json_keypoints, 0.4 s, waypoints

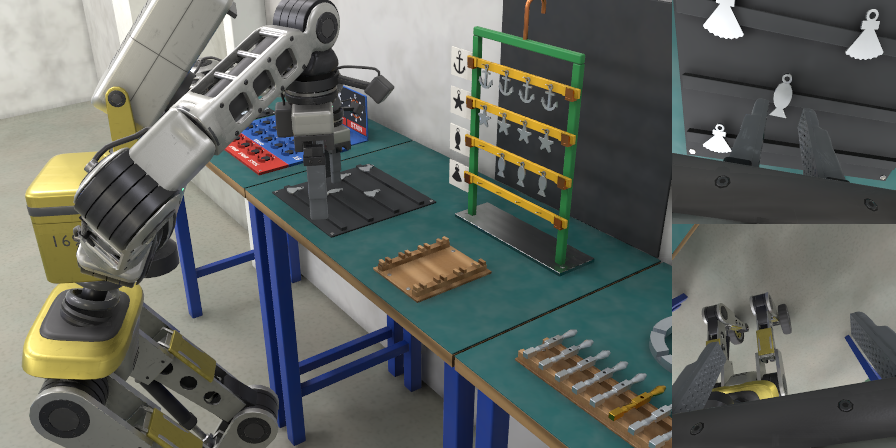R 334 -270 1120, 0 0 -100, 0 -100 0, 110. L 357 412 837, 1 0 -100, 45 -90 0, 28. Base. Camera 346 -1161 1530, 1 89 -46, 100 -4 -5
{"right": {"points": [333.7, -270.6, 1239.9, 333.8, -205.4, 1120.0, 333.7, -335.4, 1119.8]}, "left": {"points": [356.3, 412.3, 956.6, 367.8, 390.9, 836.7, 346.6, 433.7, 836.5]}, "base": [0.0, 0.0, 0.000]}

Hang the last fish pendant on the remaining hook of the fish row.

{"left": {"points": [356.1, 413.3, 923.8, 366.7, 391.9, 803.9, 345.5, 434.7, 803.8]}, "base": [0.0, 0.1, 0.000]}
